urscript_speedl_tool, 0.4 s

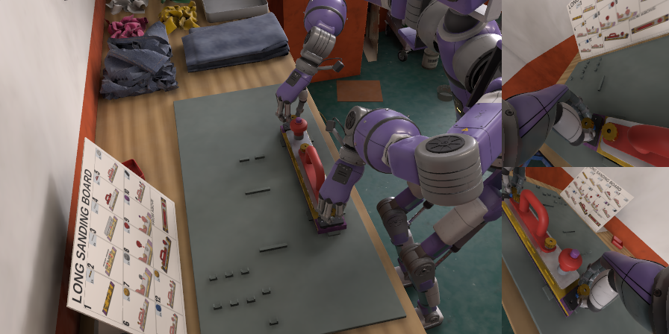R 66 852 1074, 1 100 0, -82 1 -58, 17, tips 14 31 124, 25 62 126, 6 64 125, -10 40 62. L 131 852 714, 0 100 0, 58 0 82, 18, tips 16 -29 124, 24 -62 125, 6 -62 125, -10 -40 64. Base. Camera 915, -5 70 72, 100 7 0

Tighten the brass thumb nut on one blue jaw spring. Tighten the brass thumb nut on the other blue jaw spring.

speedl(in_tool([0.000, 0.002, -0.003, -0.02, 0.00, 1.40]), a=5) # right
rq_move(250) # right
set_thumb([0.000, 0.000, 0.000]) # right
set_index([0.000, 0.000, 0.000]) # right
set_middle([0.000, 0.000, 0.000]) # right
set_ring([0.000, 0.000, -0.004]) # right
speedl(in_tool([0.000, 0.003, 0.001, 0.00, -0.01, 1.92]), a=5) # left
rq_move(250) # left
set_thumb([-0.001, -0.007, -0.003]) # left
set_index([0.000, 0.003, -0.002]) # left
set_middle([0.000, 0.004, -0.002]) # left
set_ring([0.000, 0.000, -0.010]) # left
set_base([0.000, 0.000, 0.000])
